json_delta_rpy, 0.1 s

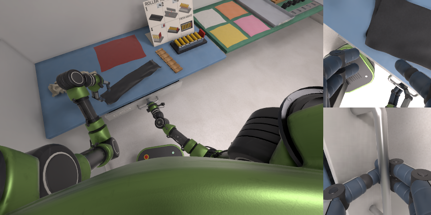R 504 27 724, 69 25 -68, -64 -23 -73, 0, tips 0 2 139, 12 5 144, -12 5 144. L 510 274 912, 0 0 -100, 82 -57 0, 49, tips 0 34 146, 12 -32 147, -12 -33 147. Base. Head -9 66. Camera 94 -8 1544, 40 -6 -91, -15 -99 0

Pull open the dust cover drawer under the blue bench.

{"right": {"position": {"x": -7.0, "y": -2.7, "z": -0.1}, "rotation": {"roll": -0.2, "pitch": 0.6, "yaw": 0.0}}}
